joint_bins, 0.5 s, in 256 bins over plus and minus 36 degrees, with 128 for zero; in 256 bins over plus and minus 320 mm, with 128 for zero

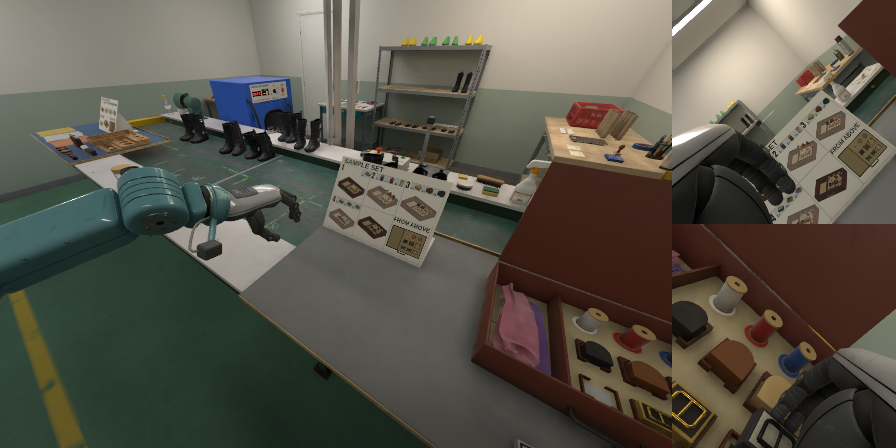R joints -40 37 65 106 55 -67 3, 204 -663 109, 0 0 -100, 81 -59 0, 30, tips 16 24 124, 21 69 125, 4 71 125. L joints 77 55 -67 121 60 -46 29, 500 108 304, 31 -28 -91, -66 62 -42, 41, tips 15 -19 124, 21 -75 125, 4 -75 125. Torso joints 392. Base. Head 0 37. Camera 129 0 592, 80 0 -60, 0 -100 0

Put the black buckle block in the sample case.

130 126 123 123 126 134 124 42 128 128 128 128 128 128 128 128 128 128 128 128 128 128 128 128 110 128 128 128 128 128 128 128 128 128 128 128 128 128 128 128
